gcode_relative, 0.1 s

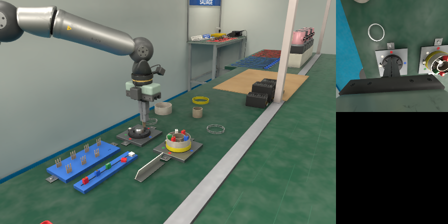R 559 -373 57, 0 0 -100, 0 -100 0, 1. Base. Camera -23 -879 386, 76 53 -37, 57 -82 -1

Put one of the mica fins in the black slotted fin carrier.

G91 G1 X-0.1 Y0.0 Z-3.0 A0.0 B0.0 C0.0 S0.3
